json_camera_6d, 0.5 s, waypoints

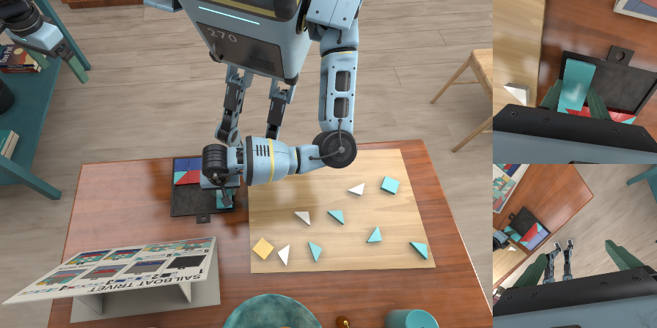R -438 -224 698, 3 45 89, -91 -35 21, 110. L -73 89 935, 3 46 89, -100 7 -1, 47. Camera 918, -2 -45 -89
{"right": {"position": [-0.438, -0.224, 0.698], "rotation": [-0.408, 0.818, -0.405, -0.913, -0.353, 0.205], "gripper": 0.110}, "left": {"position": [-0.073, 0.089, 0.935], "rotation": [0.069, 0.886, -0.458, -0.997, 0.074, -0.006], "gripper": 0.047}}

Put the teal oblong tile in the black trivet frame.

{"right": {"position": [-0.438, -0.225, 0.698], "rotation": [-0.408, 0.818, -0.405, -0.912, -0.354, 0.206], "gripper": 0.110}, "left": {"position": [-0.072, 0.088, 0.937], "rotation": [0.071, 0.886, -0.458, -0.997, 0.080, 0.001], "gripper": 0.041}}
